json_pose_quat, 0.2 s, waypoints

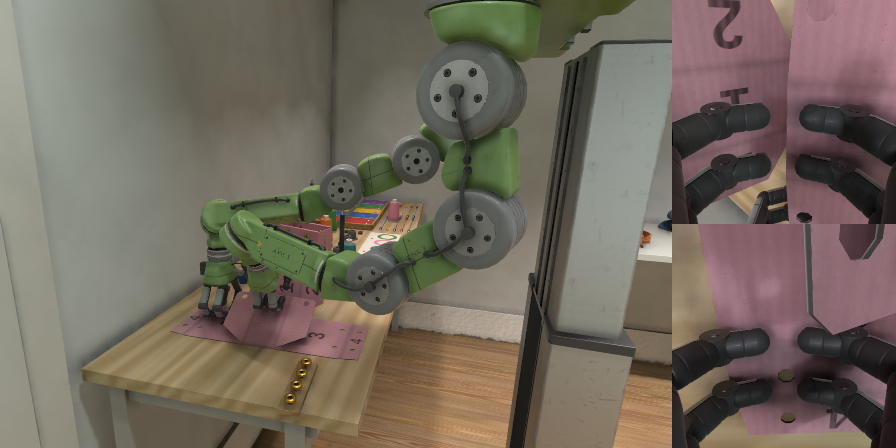R 638 -72 -9, 0 0 -100, -6 100 0, 16, tips 18 -16 130, 18 16 130, -18 16 130, -18 -16 130. L 487 -80 67, 3 -64 -76, -4 76 -65, 16, tips 19 16 130, 18 -16 131, -18 -16 131, -18 16 130. Base. Camera 74 786 487, 29 -92 -25, -95 -30 2
{"right": {"position": [0.638, -0.072, -0.009], "rotation": [0.001, -0.029, 1.000, 0.002], "gripper": 0.016, "thumb": [0.018, -0.016, 0.130], "index": [0.018, 0.016, 0.130], "middle": [-0.018, 0.016, 0.130], "ring": [-0.018, -0.016, 0.130]}, "left": {"position": [0.487, -0.080, 0.067], "rotation": [0.009, -0.023, 0.939, -0.344], "gripper": 0.016, "thumb": [0.019, 0.016, 0.130], "index": [0.018, -0.016, 0.131], "middle": [-0.018, -0.016, 0.131], "ring": [-0.018, 0.016, 0.130]}, "base": [0.000, 0.000, 0.000]}

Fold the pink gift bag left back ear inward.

{"right": {"position": [0.636, -0.072, -0.015], "rotation": [-0.001, -0.029, 1.000, 0.002], "gripper": 0.020, "thumb": [0.018, -0.019, 0.133], "index": [0.018, 0.018, 0.131], "middle": [-0.018, 0.018, 0.132], "ring": [-0.018, -0.017, 0.132]}, "left": {"position": [0.487, -0.078, 0.067], "rotation": [0.010, -0.024, 0.939, -0.344], "index": [0.018, -0.017, 0.131], "middle": [-0.018, -0.017, 0.131], "ring": [-0.018, 0.017, 0.131]}}
